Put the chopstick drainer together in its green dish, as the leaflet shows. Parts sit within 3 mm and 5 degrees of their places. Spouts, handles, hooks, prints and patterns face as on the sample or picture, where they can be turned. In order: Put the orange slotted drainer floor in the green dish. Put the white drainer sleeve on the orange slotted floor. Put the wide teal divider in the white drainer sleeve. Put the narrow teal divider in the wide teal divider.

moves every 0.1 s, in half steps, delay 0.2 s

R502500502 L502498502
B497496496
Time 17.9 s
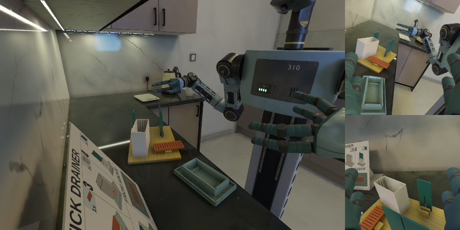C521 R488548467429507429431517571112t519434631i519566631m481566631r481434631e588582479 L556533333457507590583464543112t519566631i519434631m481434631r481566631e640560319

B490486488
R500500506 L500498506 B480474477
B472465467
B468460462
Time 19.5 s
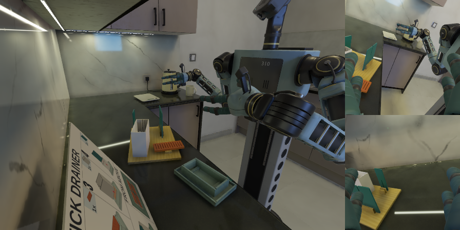C521 R496548523418507443444517581112t519434631i519566631m481566631r481434631e596582518 L540533380473507596589464528112t519566631i519434631m481434631r481566631e621560351

L498500504498498496500t500494500i500506500m500506500r500494500
L493502516494494492500t500488500i500512500m500512500r500488500
L483508529487488487500t500488500i500512500m500512500r500488500
L474516539481484479500t500489500i500511500m500511500r500489500
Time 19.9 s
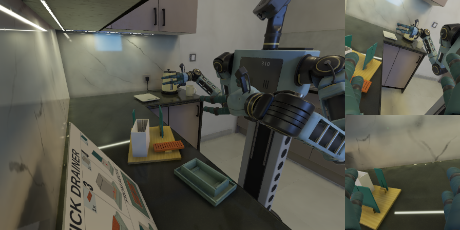C521 R496548522418507443444517581112t519434631i519566631m481566631r481434631e596582518 L539534380472508596588463529110t519563631i519437631m481437631r481563631e621560351

L468526546477480475500t500493500i500507500m500507500r500493500
L466530548475478471500t500493500i500511501m500511501r500489501
L466534550475476471500t500497500i500503500m500503500r500497500
L466536548475474471500t500497500i500503500m500503500r500497500
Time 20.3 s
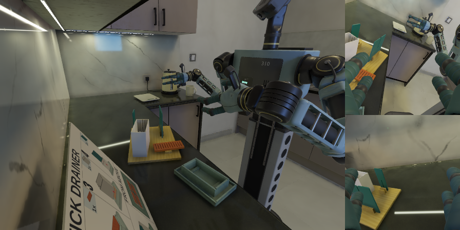C521 R496548522418507443444517581112t519434631i519566631m481566631r481434631e596582518 L534537386465522591580456541084t519549631i519449631m481449631r481551631e621559350

L468538548475474471500t500489500i500515500m500515500r500485500
L468540548475476471500t500499499i500501499m500501499r500499499
L468542548474476469500t500492499i500512499m500512499r500488499
L468542546474476469500t500505500i500494499m500494499r500506499
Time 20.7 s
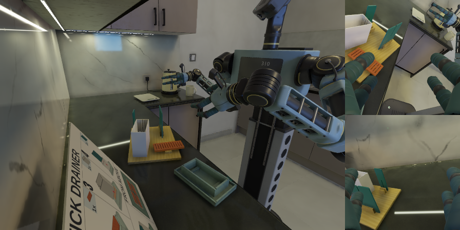C521 R496548523418507443444517581112t519434631i519566631m481566631r481434631e596582518 L528544394459542581565451558067t519542631i519459632m481459632r481541632e619556348

L468544546473476471500
L468544544473476471500
L470546544473476471500
L470546542475476471500
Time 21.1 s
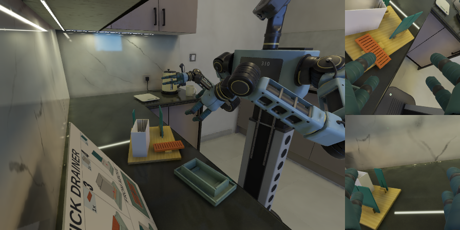C521 R496548522418507443444517581112t519434631i519566631m481566631r481434631e596582518 L522552402458560568547451573072t519545631i519457631m481457631r481543631e614553348

L472548541475476471500
L472550539473476471500
L474552537473476471500
L476554537473476471500
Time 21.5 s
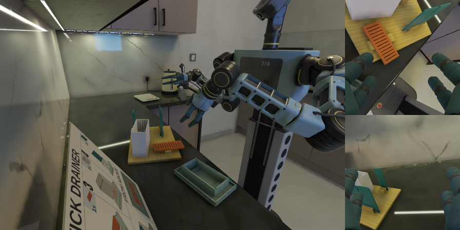C521 R496548523418507443445517581112t519434631i519566631m481566631r481434631e596582518 L517561408462577552528457586075t519546631i519454631m481454631r481545631e604549351

L476556535475476471500
L478558533475476471500
L479558529475476471500
L481560527475476471500
